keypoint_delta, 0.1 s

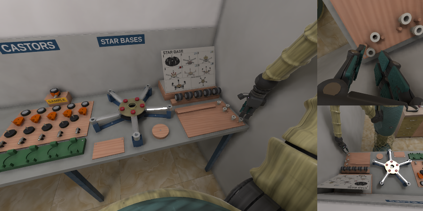R 517 544 544, 4 100 6, 47 -7 88, 32. Base. Head -24 42. Camera 625, 0 66 75, 100 0 0

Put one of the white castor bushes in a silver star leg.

R501527503499499501499499501 B500500500 E501500
